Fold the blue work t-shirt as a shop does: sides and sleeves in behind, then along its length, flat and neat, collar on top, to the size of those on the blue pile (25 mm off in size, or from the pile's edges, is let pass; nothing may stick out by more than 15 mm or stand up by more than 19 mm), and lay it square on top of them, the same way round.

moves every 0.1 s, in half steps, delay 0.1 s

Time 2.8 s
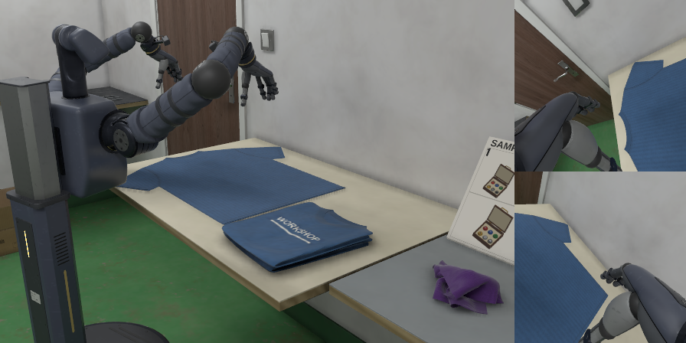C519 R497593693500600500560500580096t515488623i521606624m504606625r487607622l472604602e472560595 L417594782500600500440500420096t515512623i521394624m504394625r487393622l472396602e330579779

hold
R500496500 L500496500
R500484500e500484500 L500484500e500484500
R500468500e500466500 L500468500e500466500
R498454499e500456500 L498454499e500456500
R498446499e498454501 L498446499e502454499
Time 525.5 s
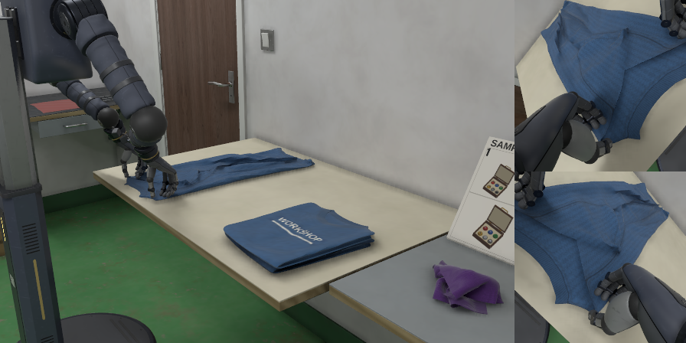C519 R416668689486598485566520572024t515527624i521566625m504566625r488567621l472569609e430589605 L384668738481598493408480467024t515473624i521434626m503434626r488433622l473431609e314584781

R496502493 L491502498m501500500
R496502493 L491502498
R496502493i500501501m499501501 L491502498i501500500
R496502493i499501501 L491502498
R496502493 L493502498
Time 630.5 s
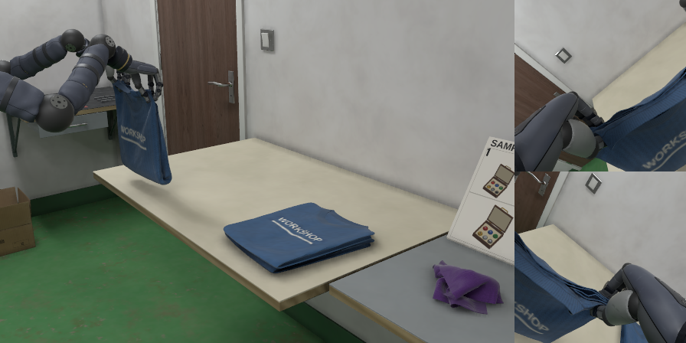C519 R416586689520597514576476561003t514534626i517552626m503552627r487547621l473549609e374577595 L386586732520597514418524448003t515466624i519448626m504448626r487453622l472451609e283574735

R499462498e499462498 L498462499e500462500
R500460500e499462498 L499462498e500460500
R500462500e499462498 L500464500e500462500
R498470501e497466497 L500468500e499464498
R499482498e497476497 L500480500e498474499
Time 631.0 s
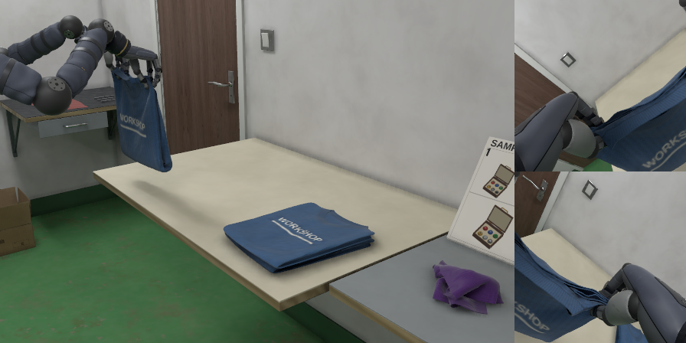C519 R416576689520597514576476561003t514534626i517552626m503552627r487547621l473549609e374566594 L386576732520597514418524448003t515466624i519448626m504448626r487453622l472451609e283563735

R499490498e499488498 L499490498
R500496500 L498498501
hold
hold
hold
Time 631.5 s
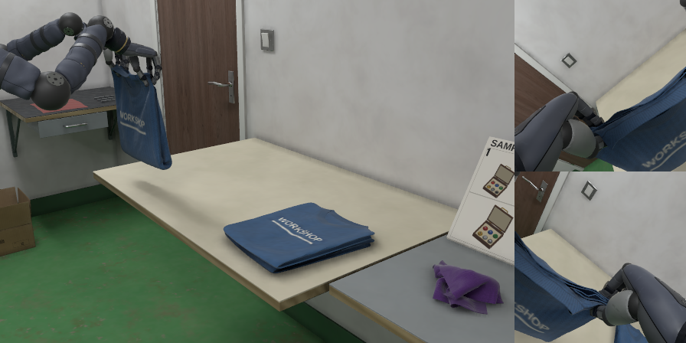C519 R416575689519597514576476561003t514534626i517552626m503552627r487547621l473549609e374565594 L386575732520597514418524448003t515466624i519448626m504448626r487453622l472451609e283562735

hold
hold
hold
hold
hold
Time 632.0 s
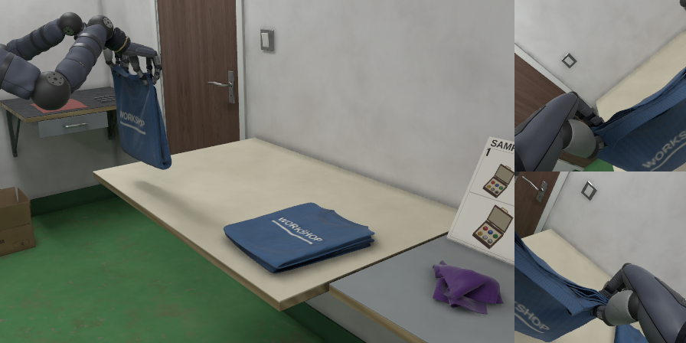C519 R416575689520597514576476561003t514534626i517552626m503552627r487547621l473549609e374565594 L386575732520597514418524448003t515466624i519448626m504448626r487453622l472451609e283562735

hold
L499498498
hold
hold
hold
R492500494501500502500 L493498496499500502500
